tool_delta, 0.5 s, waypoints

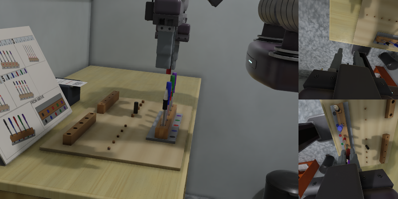R 74 173 1087, -1 100 0, -99 -1 16, 14. L 42 113 755, 0 100 0, 17 0 99, 34. Base. Camera 369, 2 25 97, 100 -9 0

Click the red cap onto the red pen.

R515489511501501500486 L501500500 B500500500
